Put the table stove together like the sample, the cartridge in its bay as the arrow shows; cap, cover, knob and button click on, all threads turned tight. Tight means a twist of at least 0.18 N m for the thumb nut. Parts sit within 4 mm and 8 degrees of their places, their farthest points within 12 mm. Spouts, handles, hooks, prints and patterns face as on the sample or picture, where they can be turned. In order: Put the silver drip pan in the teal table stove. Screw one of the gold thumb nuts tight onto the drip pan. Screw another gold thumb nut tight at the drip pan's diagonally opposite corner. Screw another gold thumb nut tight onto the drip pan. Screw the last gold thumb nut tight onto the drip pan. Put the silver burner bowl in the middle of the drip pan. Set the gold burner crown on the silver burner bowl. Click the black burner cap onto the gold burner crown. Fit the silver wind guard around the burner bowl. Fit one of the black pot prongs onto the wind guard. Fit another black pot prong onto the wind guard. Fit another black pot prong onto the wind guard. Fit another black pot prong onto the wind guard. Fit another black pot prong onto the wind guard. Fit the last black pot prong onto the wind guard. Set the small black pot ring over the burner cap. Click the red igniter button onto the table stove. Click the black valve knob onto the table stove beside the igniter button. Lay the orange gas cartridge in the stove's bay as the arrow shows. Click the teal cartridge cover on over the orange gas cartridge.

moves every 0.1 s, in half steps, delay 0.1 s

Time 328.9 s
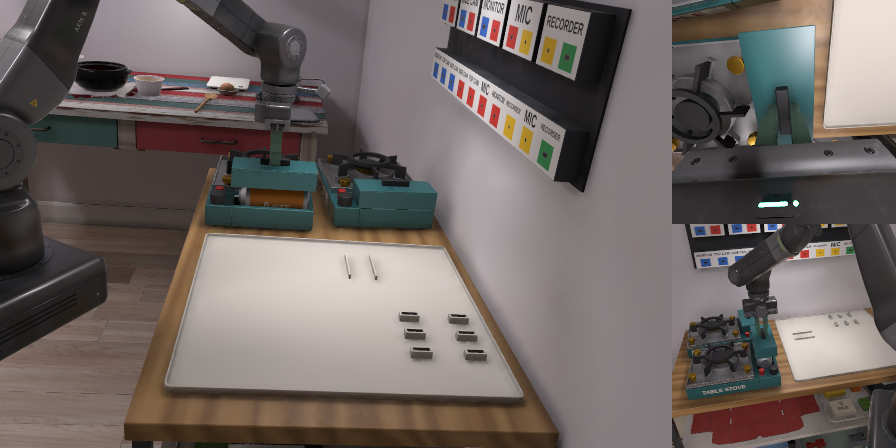C522 R478593562500600500509500400013e419477519

hold
R498514500498500500500
R498530500
R498534500
R498530500
R496526500
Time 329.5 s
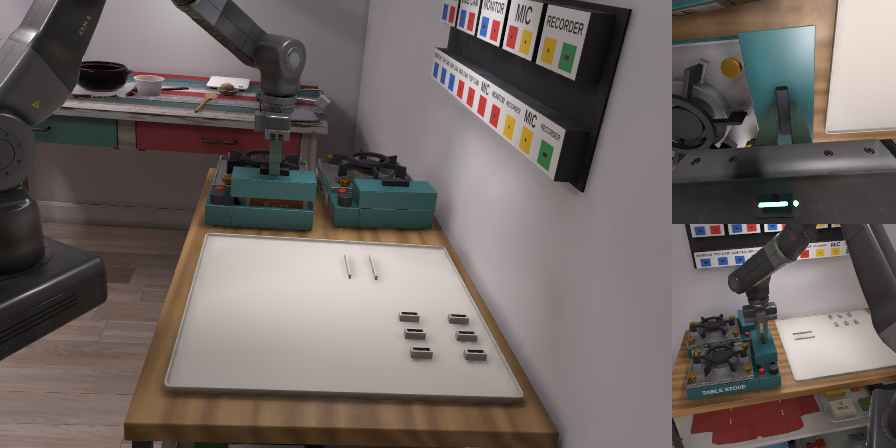C522 R478600562500600499509499400013e421480522

R498524500
R498520498498500500500
R498516498
R498522500500500500500
R498526500
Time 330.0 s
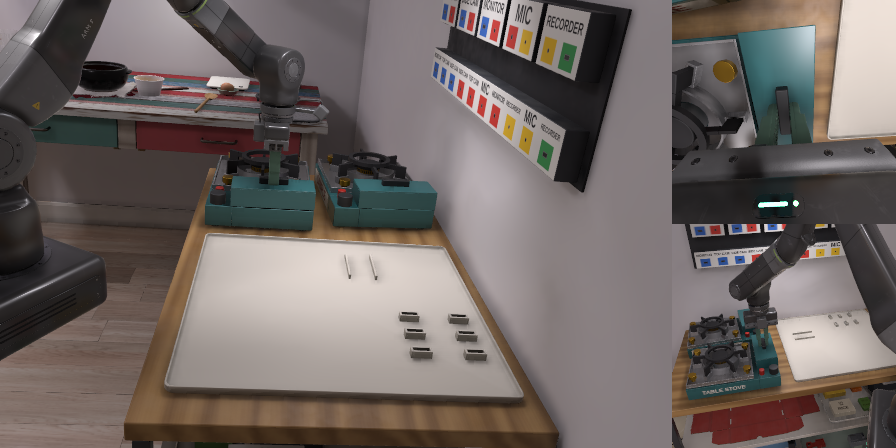C522 R478603562500600499509499400013e423482524

R498528500
hold
hold
R498510502
R498498502
R498494502
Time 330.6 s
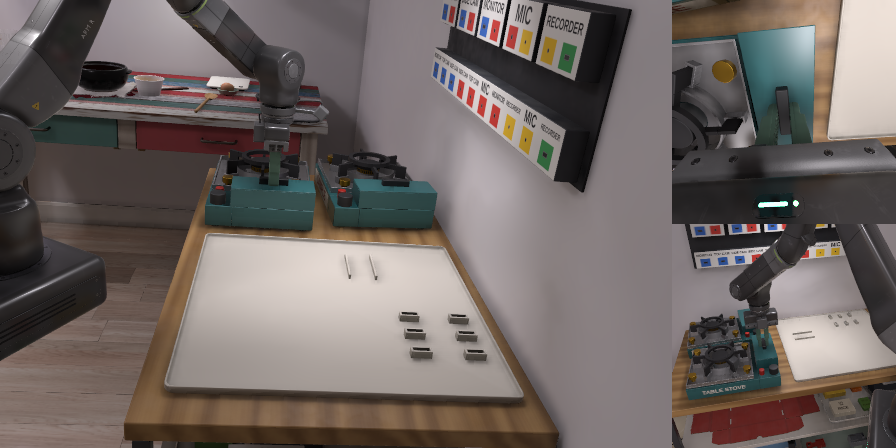C522 R478603562500600499509499400013e422482523

hold
hold
R498494502500500500510
R498494502500500500508
hold
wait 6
